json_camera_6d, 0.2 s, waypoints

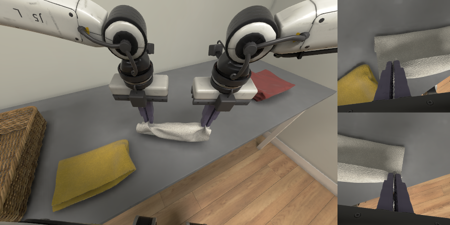R 121 31 396, 0 57 82, 100 1 -1, 4. L -66 21 407, 0 57 82, 100 4 -3, 4. Base. Head 6 46. Camera 1234, 0 -70 -72
{"right": {"position": [0.121, 0.031, 0.396], "rotation": [0.008, -0.823, 0.568, 1.000, 0.006, -0.005], "gripper": 0.004}, "left": {"position": [-0.066, 0.021, 0.407], "rotation": [0.048, -0.822, 0.567, 0.999, 0.039, -0.029], "gripper": 0.004}, "base": [0.000, 0.000, 0.000], "head": [0.099, 0.799]}

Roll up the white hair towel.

{"right": {"position": [0.121, 0.050, 0.400], "rotation": [0.008, -0.797, 0.603, 1.000, 0.006, -0.006], "gripper": 0.006}, "left": {"position": [-0.066, 0.040, 0.411], "rotation": [0.048, -0.796, 0.603, 0.999, 0.038, -0.030], "gripper": 0.006}, "base": [0.000, 0.000, 0.000], "head": [0.098, 0.799]}
